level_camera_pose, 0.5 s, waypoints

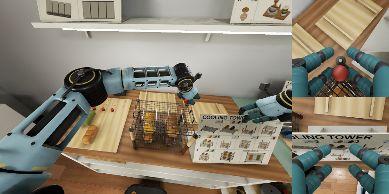R 445 355 243, 1 97 24, 100 0 -1, 26, tips 18 -21 131, 19 21 131, -19 21 131, -19 -22 131. L 232 367 373, 47 82 32, 56 0 -83, 17, tips 18 17 131, 19 -17 131, -19 -17 131, -19 17 131. Base. Head 6 44. Camera 1517, 0 70 72, 100 0 0
R611589311501597524600500499026t500500500i500500500m500500500r500500500 L558592343547582532556500417017t500500500i500500500m500500500r500500500 B500500500 E500500

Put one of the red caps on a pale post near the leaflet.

L560593345547582532556500417017m500506498r500492498
